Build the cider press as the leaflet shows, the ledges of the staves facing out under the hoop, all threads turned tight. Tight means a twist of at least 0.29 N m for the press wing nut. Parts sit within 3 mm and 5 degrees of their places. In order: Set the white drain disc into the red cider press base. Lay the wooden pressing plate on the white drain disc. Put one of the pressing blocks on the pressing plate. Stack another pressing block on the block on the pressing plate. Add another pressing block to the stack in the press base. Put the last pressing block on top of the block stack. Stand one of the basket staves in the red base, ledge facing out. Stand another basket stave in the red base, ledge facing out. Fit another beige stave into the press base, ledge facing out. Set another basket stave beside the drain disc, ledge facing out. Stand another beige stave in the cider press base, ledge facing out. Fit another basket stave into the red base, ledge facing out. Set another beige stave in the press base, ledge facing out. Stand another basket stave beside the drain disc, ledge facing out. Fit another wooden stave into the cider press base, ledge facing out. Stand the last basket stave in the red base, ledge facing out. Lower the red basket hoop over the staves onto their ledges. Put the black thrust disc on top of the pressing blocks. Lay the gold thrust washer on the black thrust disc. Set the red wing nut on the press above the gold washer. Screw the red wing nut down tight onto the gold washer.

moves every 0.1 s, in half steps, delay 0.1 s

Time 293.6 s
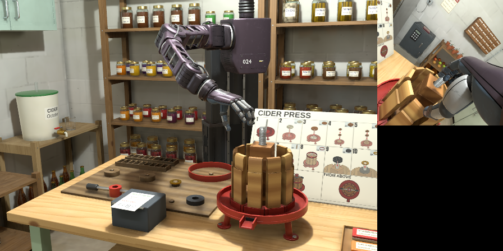C512 R533559533529594484584467457058t512506604i517576606m504577605r490578602l477572592e484498605

R457560610499488497500t500515500i500490500m500488500r500489500l500489500
R458560611499488497500t500512500i500489500m500488500r500488500l500490500
R458562611499488497500t500509500i500488500m500488500r500488500l500496500
R457562610499488497500t500502500i500494500m500495500r500489500l500496500
R457560610499486497500t500503500i500494500m500495500r500494500
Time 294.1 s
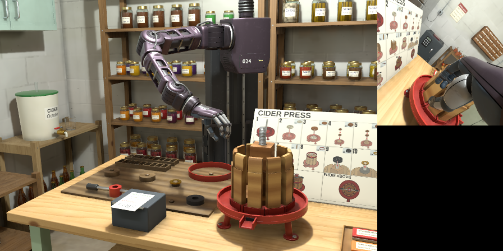C512 R522574560533593486587464465022t512523605i517558606m504558605r490559603l477558592e466503620

R457560610499488497500t501503499i500497499m500499499r500496500
R457562610499488497500t500501500i500497500m500497500
R458562609501488498500t500502499i500497499
R458562609501488498500t500499500i500499500
R458562609499488497500
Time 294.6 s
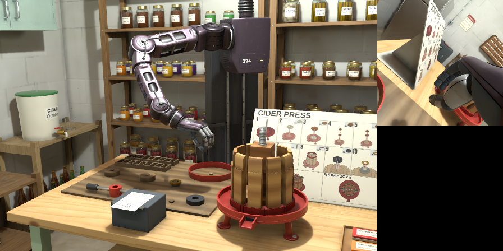C512 R511589587536593489589462474015t513526604i517553605m504554605r490554603l477555592e457508633

R458560609499488497500t500499501
R456562607499488497500
R458564604499488497500
R465564594499488497500e510534495
R475560567e516540487
